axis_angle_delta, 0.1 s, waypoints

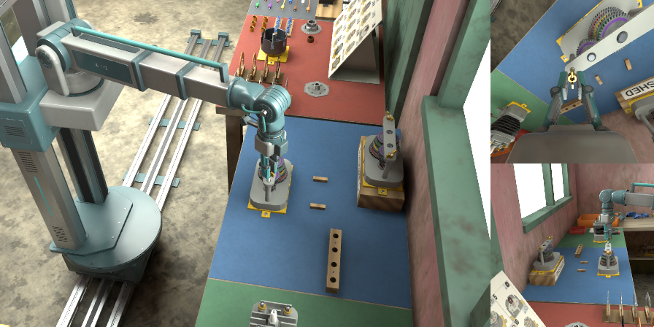R 693 -257 159, 0 0 -100, 56 83 0, 15. Camera 788 -1183 1134, -12 69 -72, 99 17 0

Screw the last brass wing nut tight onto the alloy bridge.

position: 0.0 0.0 -1.5; gripper: 0.6
